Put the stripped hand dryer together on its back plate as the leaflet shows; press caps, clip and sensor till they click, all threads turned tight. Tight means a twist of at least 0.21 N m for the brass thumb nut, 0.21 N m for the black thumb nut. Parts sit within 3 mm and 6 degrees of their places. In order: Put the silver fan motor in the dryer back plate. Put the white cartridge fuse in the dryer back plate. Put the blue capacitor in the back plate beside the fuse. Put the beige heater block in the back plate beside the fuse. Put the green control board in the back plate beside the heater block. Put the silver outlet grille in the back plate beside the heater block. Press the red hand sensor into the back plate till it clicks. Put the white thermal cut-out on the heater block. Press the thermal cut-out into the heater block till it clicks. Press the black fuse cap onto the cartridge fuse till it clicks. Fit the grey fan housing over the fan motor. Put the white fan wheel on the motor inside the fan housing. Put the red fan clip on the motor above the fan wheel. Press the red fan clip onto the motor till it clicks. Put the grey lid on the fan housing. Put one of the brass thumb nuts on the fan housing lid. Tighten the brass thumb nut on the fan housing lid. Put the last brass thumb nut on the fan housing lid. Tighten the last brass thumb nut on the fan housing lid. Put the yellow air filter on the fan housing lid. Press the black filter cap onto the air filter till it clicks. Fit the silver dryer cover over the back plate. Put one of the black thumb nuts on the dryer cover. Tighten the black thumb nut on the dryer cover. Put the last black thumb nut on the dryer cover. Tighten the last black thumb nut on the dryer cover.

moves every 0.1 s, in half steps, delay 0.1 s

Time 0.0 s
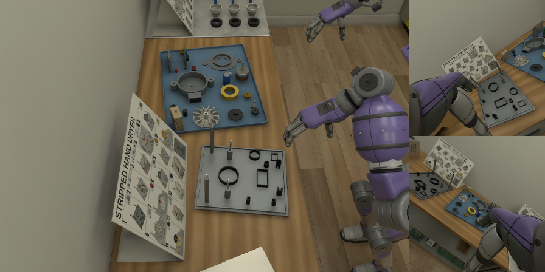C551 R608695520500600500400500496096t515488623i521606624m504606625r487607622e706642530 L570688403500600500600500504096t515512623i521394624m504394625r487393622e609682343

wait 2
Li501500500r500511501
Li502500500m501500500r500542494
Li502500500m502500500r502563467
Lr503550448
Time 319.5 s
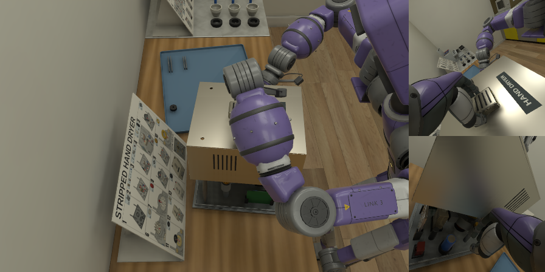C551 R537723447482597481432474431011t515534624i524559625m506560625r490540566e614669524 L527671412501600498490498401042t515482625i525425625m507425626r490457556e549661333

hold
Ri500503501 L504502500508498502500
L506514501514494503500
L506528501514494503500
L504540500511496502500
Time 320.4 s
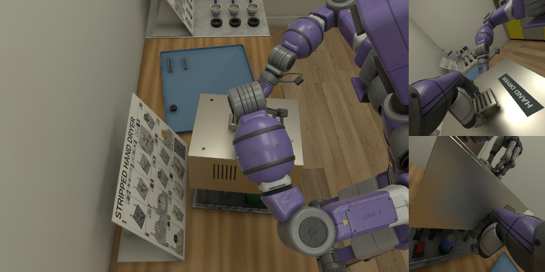C551 R537723447482597481432474432011t515534624i523558625m506560625r490540566e615669524 L527684412498600505493505400042t514483625i525426625m507425626r490457556e551672327

Ri502506501 L504568502e513544483
Ri502507501 L504570502e512542485
L503568505e513540487
Ri502508501 L503562505t508459487i498513497m500515494e512540490
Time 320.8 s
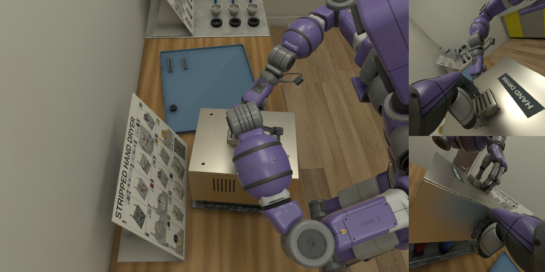C551 R537724447482597481432474432010t515533624i523557625m506560625r490540566e615669524 L527699411498600505493505400042t514485625i523428625m506427626r490457556e553680324

Ri502510502 L504536507e507522496
R502494492501498502500 Li499510498m500512495e502508499
Ri503511502
Ri503511502
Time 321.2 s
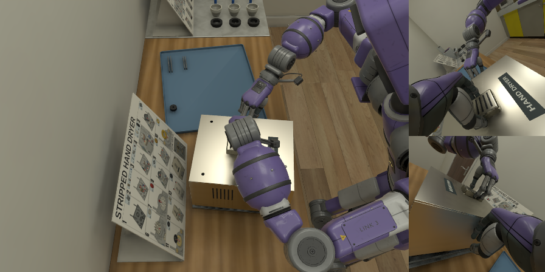C551 R537724448482597481432474432010t515533624i523557625m506560625r490540566e615669524 L527708411498600506492506400042t514487625i523431625m507430624r490457556e554685322

Ri503512502
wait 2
Ri503512501
hold
L505496508500498500500
Ri503512502 L507500512498494501500t504456486i499513496m499513495
L509502514497494502500
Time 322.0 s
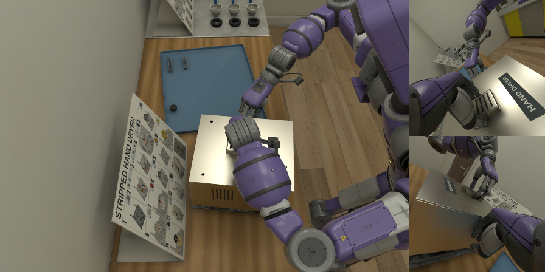C551 R537724448482596481432474432012t515533624i524560625m506560625r490540566e615669524 L527708411498600506493506400042t514488625i523431625m507430624r490457556e554685322

L507504515498494501500
L506504513
L506504510
Ri502510501 L507504507498500501500
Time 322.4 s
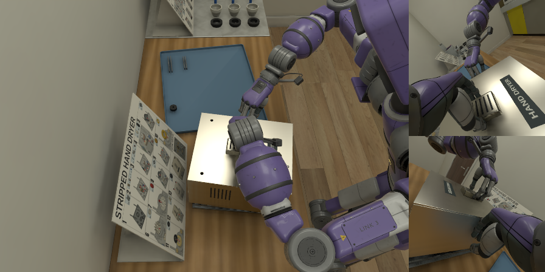C551 R538724448482596481432474432012t515534624i524561626m506560625r490540566e615669524 L527709412497600505497505400042t511490624i523434624m507432623r490457556e554686322

L507504507
Ri502509501 L505504508
L505502508
hold
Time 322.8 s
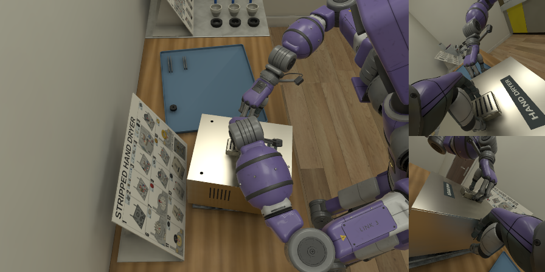C551 R538724448482596481432474432012t515533624i523561625m506560625r490540566e615669524 L527710412496600504497504400042t510490624i523434624m507432623r490457556e554686322

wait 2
L505494508
R499494491i503509501 L505488508
L505482508
L507476507
Ri503509502
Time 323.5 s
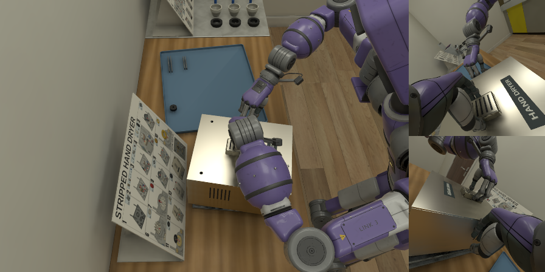C551 R537723448482596481432473432012t515533624i524560625m506560625r490540566e615669524 L527710412497600504497504400042t510490624i523434624m507432623r490457556e554686323

hold
hold
Ri502507501
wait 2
Ri502507500 L505484508508494497500
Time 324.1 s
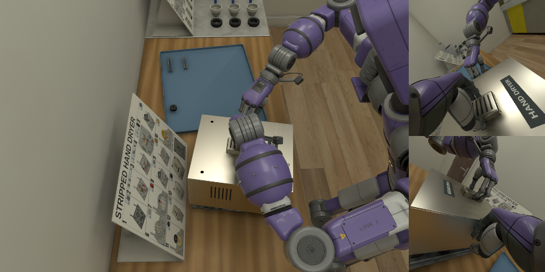C551 R537723448481596480432473432013t515533624i524562626m506560625r490540566e615669524 L527708412497600504497504400042t511490624i524434624m507431624r490457556e554685323

Ri502506500 L506478510512488497500
hold
Ri502509501 L504484510504496500500
L504488510
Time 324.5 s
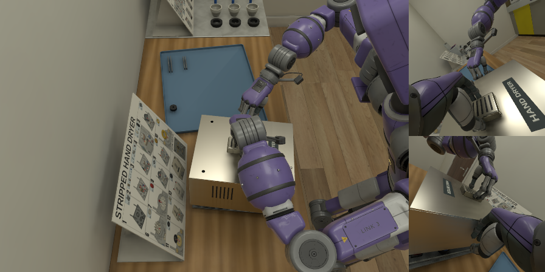C551 R537723448481596480432473432011t515533624i524559625m506560625r490540566e616669524 L528707412498600508502508400042t510490624i524434624m507431624r490457556e555686321

Ri502510502
hold
hold
L503488512511496498500
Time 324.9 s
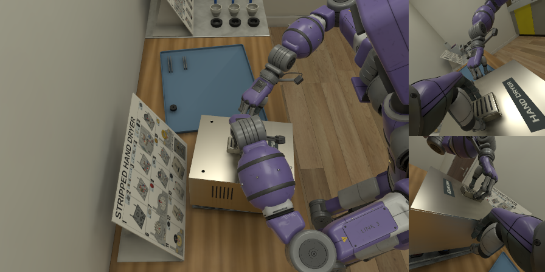C551 R537723448481596480432473432012t515533624i523560625m506560625r490540566e616669524 L528707412498600507503508400042t509490624i524434624m507431624r490457556e555686321

Ri503509501 L503486512517492496500
L503488512514492496500
hold
Ri504511501
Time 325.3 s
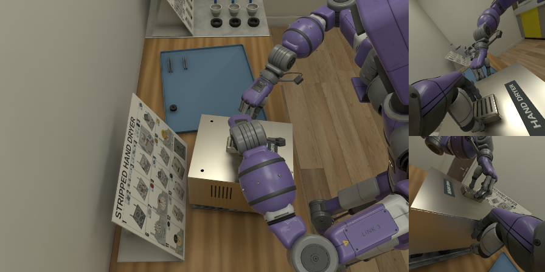C551 R537723448481596480431473433011t515533624i523558625m506560625r490540566e616669524 L527707413500599513508513401043t507491624i524435624m507431624r490457556e556688320

hold
Ri504513502 L506488510
hold
Ri504514502
Ri504514502
L505488511504500500500
Ri504514502 L506488513511494498500
L509488514516490495500
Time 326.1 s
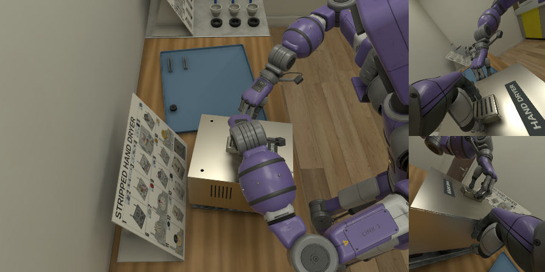C551 R537723448481596480431472433012t515533624i524559625m506560625r490540566e616669524 L527707413501599514508514401043t507491624i524435624m507431624r490457556e556688320

L507488512514490496500
L507490512508496497500t512452488e502502496
Ri504514501 Li499504499m499509497e499500503
hold
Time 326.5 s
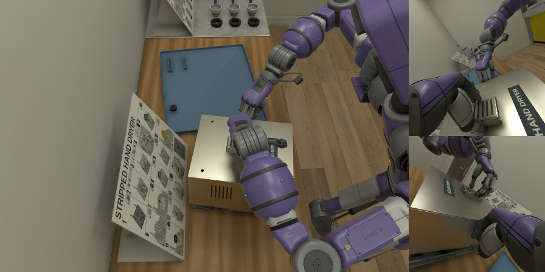C551 R537724448482596480431473433012t515533624i524559625m506560625r490540566e616669524 L527706413502598520514520403040t505492623i523440622m507434623r490457556e557689318

Ri504515502 Lt513453489
Lm499508497
Ri504516502 Lt513454489i500502500
Lt513455490i500501500
hold
L507498512
L507502512t513456490m500507497
L507506512
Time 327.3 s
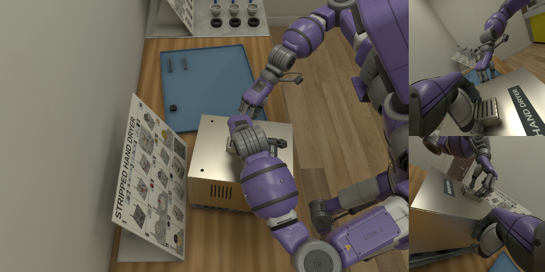C551 R537724448481596480431473433012t515533624i524559625m506560625r490540566e616669524 L527706414502598521514520403040t504492623i522441622m506434623r490457556e558690318

L507508512
Ri504515501 L509510514t513455490
L509510514
Ri504516502 L510510515t513454490
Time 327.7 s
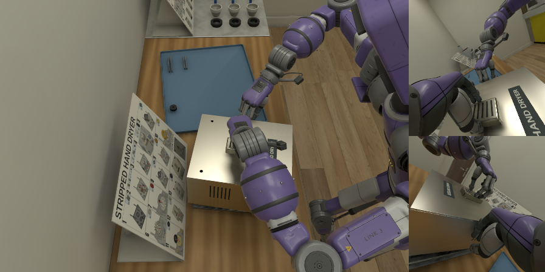C551 R537723448481596480432473432012t515533624i524560625m506560625r490540566e616669524 L527707413502598521514521403040t504493623i522442622m507434623r490457556e558690317

L509506514
hold
L509506514
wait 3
L509500514
L509492514
L509486514
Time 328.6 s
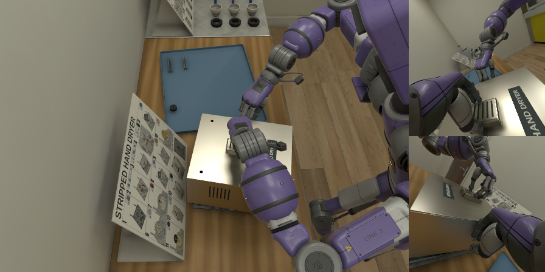C551 R537723448481596480431473432012t515533624i524561625m506560625r490540566e616669524 L527708413502598521514521403040t504492623i522442622m507434622r490457556e558691317

L509482514
L509482511
hold
Ri505515502 Lt513456490
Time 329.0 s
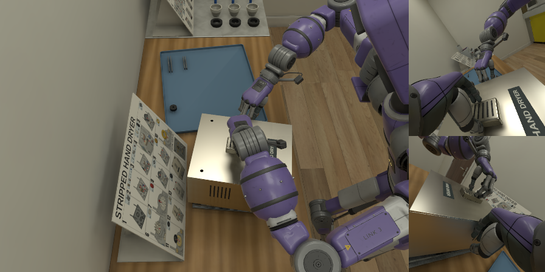C551 R537723449481596480431473433012t515533624i523560625m506560625r490540566e616669524 L527707414502598520514520403039t504492623i522441622m507434623r490457556e558690318

L507490512
Lt513457491i500499500
Lt513458491m499506497
hold
Lm499506498
L507488512
L506484513506494494500t513457491
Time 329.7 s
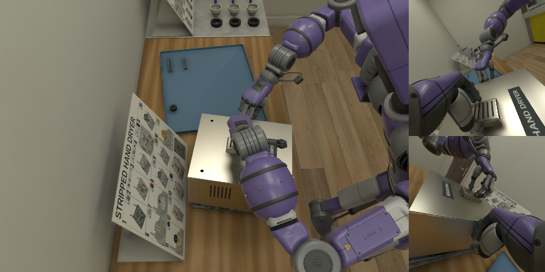C551 R537723448481596480431472433012t515533624i524560626m506560625r490540566e616669524 L527706414502598520514520403040t504492624i522440622m507434623r490457556e558690318

L506478513507488489500e497492502
L507488515505490490500e497492502
Ri504517501 Lt513460492i500499500m500499500
Ri503513501 Lt504487497i500506500m500505500
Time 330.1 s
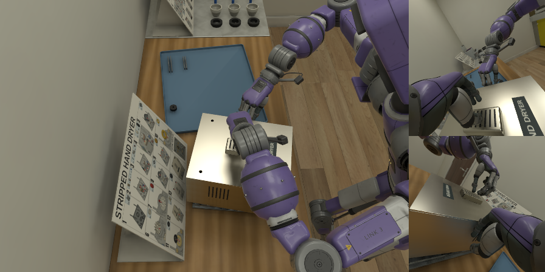C551 R537723448481596480432472432013t515533624i525563626m506560625r490540566e616669524 L528703416506597524520522405007t513461620i522440622m506440621r490457556e557689318

Ri502511501 Lt499521508i501493503m500494504r500502507
Ri502510501
Lr500501506
Ri502509501 Lr500501505
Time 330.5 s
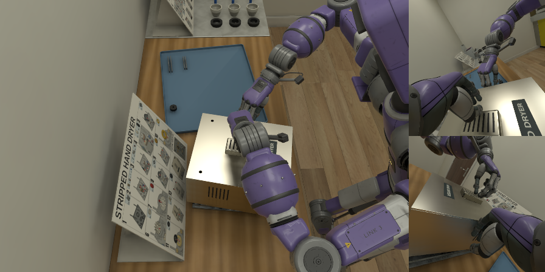C551 R538723448481596480432473432014t515533624i525564626m506560625r490540566e616669524 L528704416506597524521522405016t515466623i523436625m506436625r490459561e557689318

R498500497500500500500i502509501
Ri502508501
L499500498
Ri501505501
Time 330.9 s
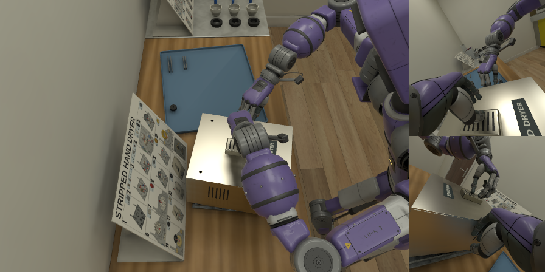C551 R538723448481596479432472433014t515533624i525565626m506560625r490540566e616669524 L528704416506597524521522405025t515473624i523433625m506434625r490460566e557689318

hold
R500498500i501503501 L498498497498502501500t500502500i500498500m500497500
R501498513 L498498494495508503500
R503498527i500501500 L497496492493514504500t500505500i500495500m500495500
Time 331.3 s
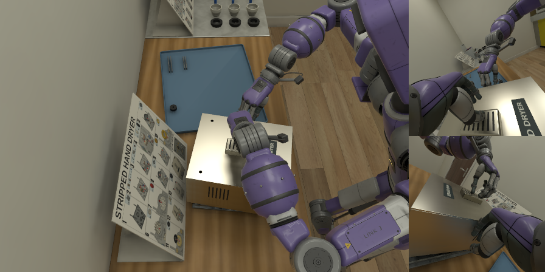C551 R538723448481596479432472432014t515533624i525565626m506560625r490540566e616669524 L528704416506597523520522404026t515474624i523433625m506433625r490460566e557689318

R504500536i499497499 L498496494492516505500
R504500536i498494499 L497496495492516505500t500504500i500496500m500496500
R504500536i499495499 L498496494492516505500t500503500i500497500m500497500
R504500528 L497496492492516505500t500504500i500496500m500496500
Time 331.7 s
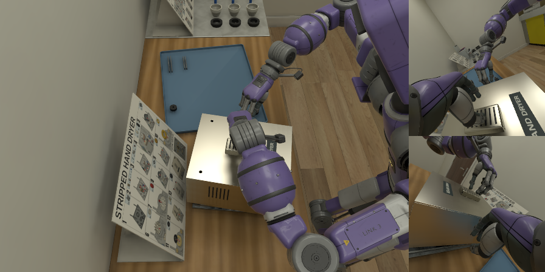C551 R538723454481596480432472432014t515533624i524564626m506560625r490540566e621669524 L528703414505598517510517402036t515478624i523428625m506428625r490460566e556687320

L497498492490514506500t500504500m500496500
R500500504i500499500 L496498493490514506500t500504500i500496500m500496500
L497496495492516505500t500504500i500496500m500496500
L498496494492516505500t500504500i500496500m500497500
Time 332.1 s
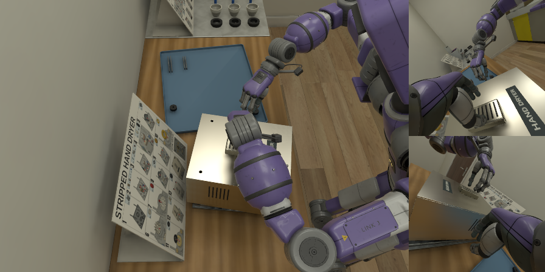C551 R539723458481596480432473432012t515533624i524561625m506560625r490540566e624669524 L527703412502599511499511401045t515483624i524423625m506423625r490460566e554684322

L497496492492516505500t500504500i500496500m500496500
L497498492490514506500t500504500i500497500
L496498493492514505500t500504500i500496500m500496500
L497498495493512504500
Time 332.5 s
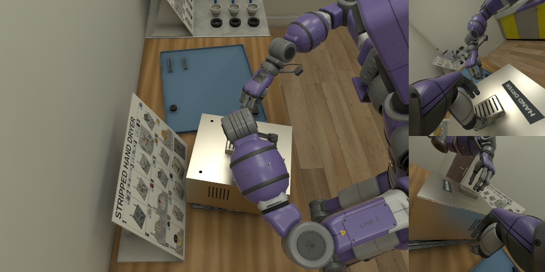C551 R539723458481596480432473432012t515533624i524560625m506560625r490540566e624669524 L526702411499600504487504401054t514487624i524419625m506418625r490460566e553681325

L498498497497508502500
hold
hold
hold
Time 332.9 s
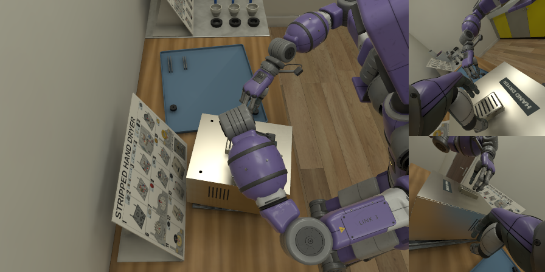C551 R539723458481596480432473432012t515533624i524560625m506560625r490540566e624669524 L526702410497600502481501402059t514490624i524416625m506416625r490460566e552680326

hold
L501510502
L503522501499500503500i500501500
L503528501
L502528499498498501500m500501500
L500530500
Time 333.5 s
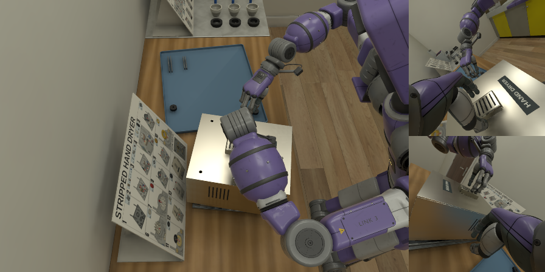C551 R539723458481596480432473432012t515533624i524560625m506560625r490540566e624669524 L526705410496600501481500402059t514490624i524416625m506416625r490460566e552682325

L501528502
L501516502
L500506500
hold
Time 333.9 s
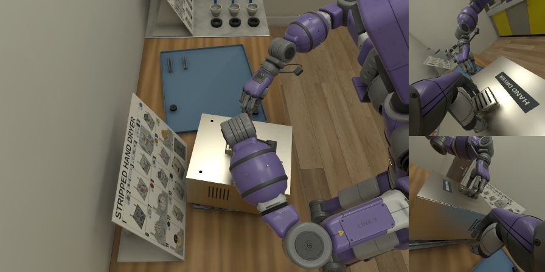C551 R539723458481596480432473432012t515533624i524560625m506560625r490540566e624669524 L526710410496600501482500402059t514490624i524417625m506417625r490460566e553685325

Lt501494500i500506500m500506500
Lt501488500i500511500m500511500
Lt500488500i500512500m500512500
Lt500489500i500501500m500502500
Lt500495499i500503499m500503498
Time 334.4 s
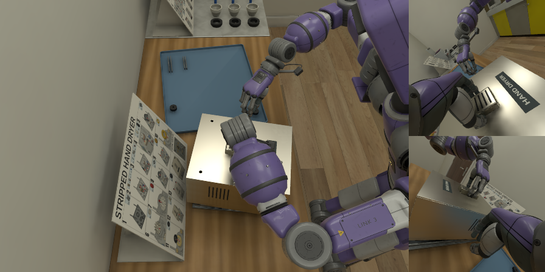C551 R539723458481596480432473432012t515533624i524560625m506560625r490540566e624669524 L526710410496600501482500402045t515483624i524423626m506423626r490460566e553685325

Lt501481496i499510498m500510497r500500497
Lt503469490i498518496m500518494
Lt503466489i498520496m499520494r500500497
Lt503465488i498521495m499521493r500500497
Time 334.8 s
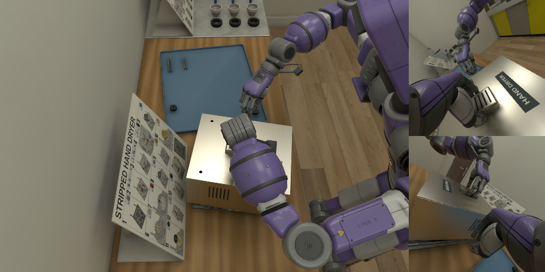C551 R539723458481596480432473432012t515533624i524560625m506560625r490540566e624669524 L526711410496600501482500402043t515481624i524423625m506423625r490460564e553685325

Lr500500497
Lr500500497
Lr500500497
hold
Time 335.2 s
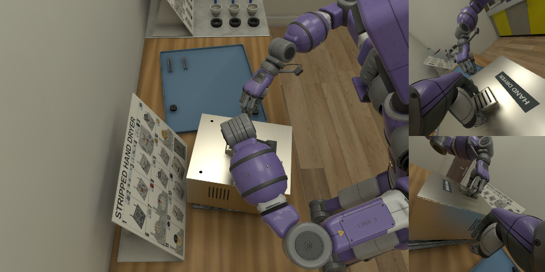C551 R539723458481596480432473432012t515533624i524560625m506560625r490540566e624669524 L526711410496600501482500402042t515481624i524424625m506424625r490460560e553685325

Lr500499497
hold
L500494500
L500486500r500499499
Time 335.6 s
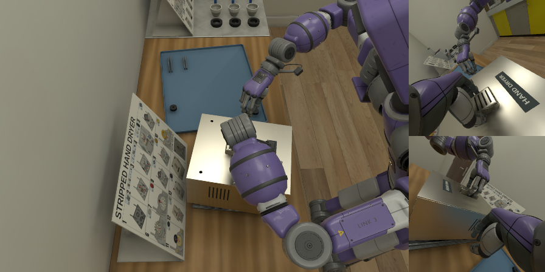C551 R539723458481596480432473432012t515533624i524560625m506560625r490540566e624669524 L526711410496600501482500402042t515481624i524424625m506424625r490459557e553685325

L502482503499494498500
L506480510500488496500e495482503
L507482512500488493500
hold
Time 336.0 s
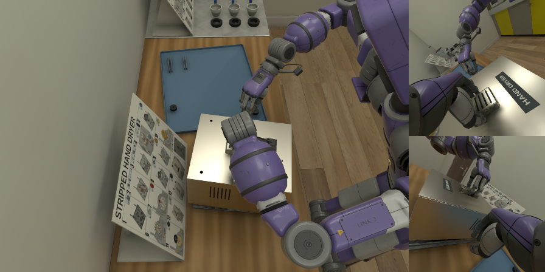C551 R538723458481596480432473432012t515533624i524560625m506560625r490540566e624669524 L527709411498600500486499401042t515481624i524424625m506424625r490458556e553684325

L499484503
L500486500
hold
hold
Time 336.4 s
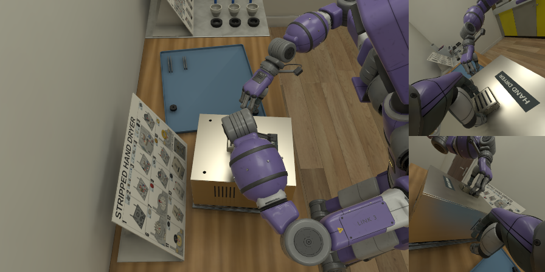C551 R539723458481596480432473432012t515533624i524560625m506560625r490540566e624669524 L527707412500600500489500401042t516481624i524424625m506425625r490458556e552682326

Lt502464488i498519496m500519494r500499500
hold
hold
L501496502
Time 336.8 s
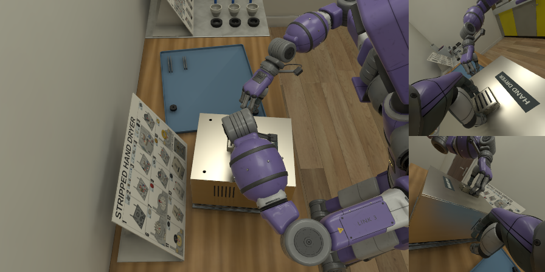C551 R539723458481596480432473432012t515533624i524560625m506560625r490540566e624669524 L527708412500600500489500401042t516481624i524424625m507424626r490457556e552682326

L501500502499500498500
L501502502
L501502502
L501500502
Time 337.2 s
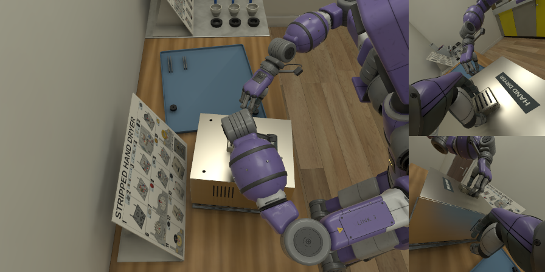C551 R539723458481596480432473432012t515533624i524560625m506560625r490540566e624669524 L527709412501600499489499401042t515481624i524424625m507424626r490457556e552683326

L500500500
L500500500
L502500499
hold
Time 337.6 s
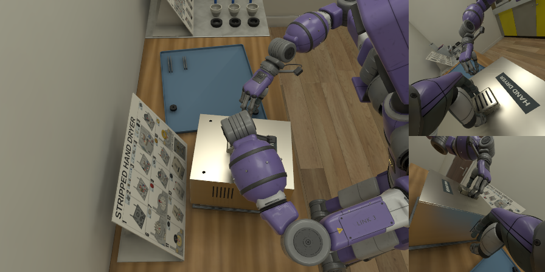C551 R539723458481596480432473432012t515533624i524560625m506560625r490540566e624669524 L527710412501600499489499401042t515481624i524424625m507424626r490457556e553684326

hold
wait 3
L501488502
L500482500
L500476500
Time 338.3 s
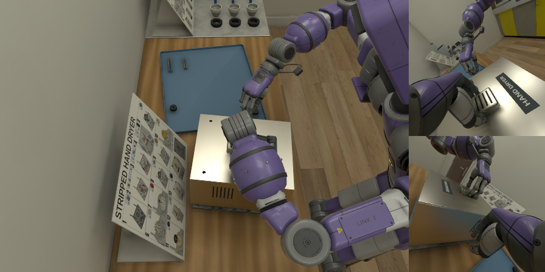C551 R539723458481596480432473432012t515533624i524560625m506560625r490540566e624669524 L527710412501600499489499401042t515481624i523424626m507424626r490457556e553684326

L500476500
L501480502
hold
hold
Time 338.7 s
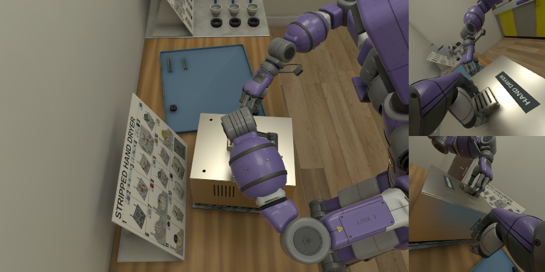C551 R539723458481596480432473432012t515533624i524560625m506560625r490540566e624669524 L527707412501600499489499401042t515481624i524424626m507424626r490457556e552682327

hold
hold
L502498499
L503502498501500502500
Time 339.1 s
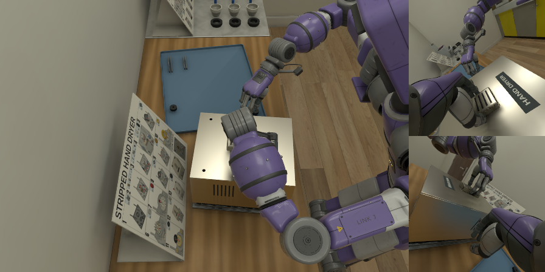C551 R539723458481596480432473432012t515533624i524560625m506560625r490540566e624669524 L527707412501600499489499401042t515481624i524424626m507424626r490457556e552682327

L503504498502498503500
L502500499
L500500500
L500500500
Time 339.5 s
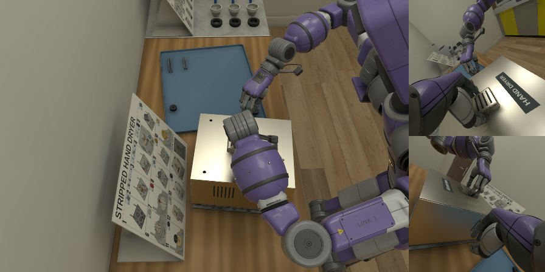C551 R539723458481596480432473432012t515533624i524560625m506560625r490540566e624669524 L527709412499600500490500401042t515481624i524424626m507424626r490457556e553684325

L502502499
L502500499
hold
L500494500
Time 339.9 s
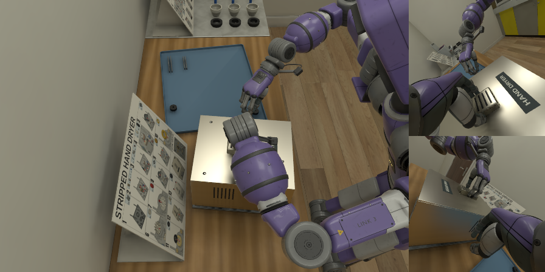C551 R539723458481596480432473432012t515533624i524560625m506560625r490540566e624669524 L527711412499600500490500401042t515481624i524424626m507424626r490457556e553685325

hold
hold
hold
hold
